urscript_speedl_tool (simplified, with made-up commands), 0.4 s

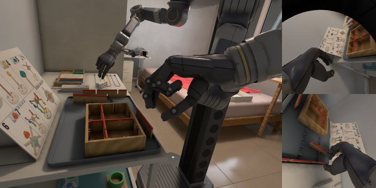R -186 229 840, -38 92 2, -14 -4 -99, 20, tips 15 29 124, 24 65 126, 6 64 125, -10 41 66, -21 39 60. L 49 128 273, -49 87 -8, 74 36 -57, 20, tips 15 -29 124, 24 -64 125, 7 -65 125, -10 -40 66, -21 -39 60. Base. Camera 1150, 4 35 94, 99 -10 0

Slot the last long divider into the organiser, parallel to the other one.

right: speedl(in_tool([0.028, -0.001, 0.082, -0.32, -0.12, -0.63]), a=5)
right: rq_move(202)
right: set_thumb([0.000, 0.000, 0.000])
right: set_index([0.000, 0.000, 0.000])
right: set_middle([0.000, 0.000, 0.000])
right: set_ring([0.000, 0.000, 0.000])
right: set_little([0.000, 0.000, 0.000])
left: speedl(in_tool([-0.001, -0.001, -0.001, 0.00, 0.00, 0.00]), a=5)
left: rq_move(201)
left: set_thumb([0.000, 0.000, 0.000])
left: set_index([0.000, 0.000, 0.000])
left: set_middle([0.000, 0.000, 0.000])
left: set_ring([0.000, 0.000, 0.000])
left: set_little([0.000, 0.000, 0.000])
set_base([0.000, 0.000, 0.000])
